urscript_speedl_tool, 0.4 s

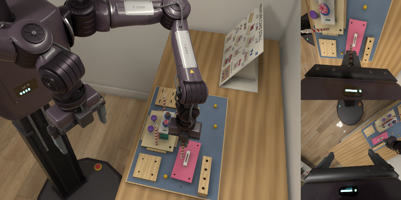R -176 594 402, 0 100 0, 70 0 72, 110. L 105 947 589, 0 100 0, 97 -1 -24, 9. Base. Camera 1114, -2 76 65, 100 2 0

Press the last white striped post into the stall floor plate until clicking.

speedl(in_tool([0.000, 0.000, 0.000, 0.00, 0.00, 0.00]), a=5) # right
rq_move(0) # right
speedl(in_tool([0.119, -0.118, 0.036, 0.00, 0.00, 0.00]), a=5) # left
rq_move(255) # left
set_base([0.000, 0.000, 0.000])
